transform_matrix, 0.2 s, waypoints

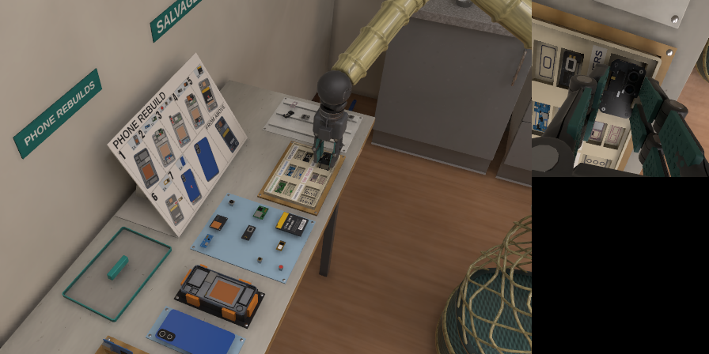R 772 -1 893, 1 0 -100, -98 21 -1, 34. Base. Camera 720 1119 1904, 14 -70 -70, -98 -20 0
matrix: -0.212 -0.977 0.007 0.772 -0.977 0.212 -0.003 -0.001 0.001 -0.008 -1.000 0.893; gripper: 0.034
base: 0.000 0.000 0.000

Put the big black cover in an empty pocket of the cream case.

matrix: -0.212 -0.977 0.007 0.773 -0.977 0.212 -0.003 -0.002 0.002 -0.008 -1.000 0.887; gripper: 0.030
